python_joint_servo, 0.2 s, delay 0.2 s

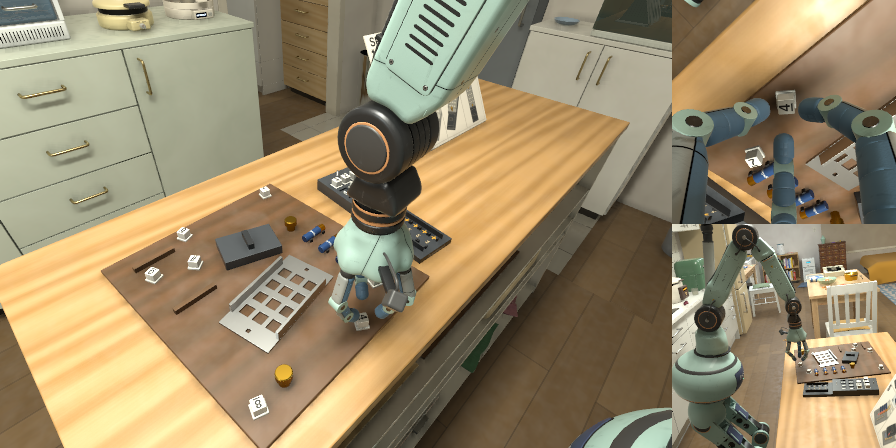R joints -3 20 131 -2 21 -18, 340 20 56, 0 0 -100, 92 39 0, 27, tips 0 -21 146, 19 11 146, -19 10 146. Torso joints 262. Base. Camera 148 299 467, 52 -57 -63, -72 -70 4
arm.servo_j([-0.057, 0.348, 2.283, -0.036, 0.362, -0.314])
arm.gripper.move(0.027)
arm.move_thumb(0.000, -0.021, 0.146)
arm.move_index(0.019, 0.011, 0.146)
arm.move_middle(-0.019, 0.010, 0.146)
torso.move(0.262)
base.move(0.000, 0.000, 0.000)

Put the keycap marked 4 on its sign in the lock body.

arm.servo_j([-0.059, 0.366, 2.282, -0.034, 0.345, -0.310])
arm.move_middle(-0.019, 0.011, 0.146)
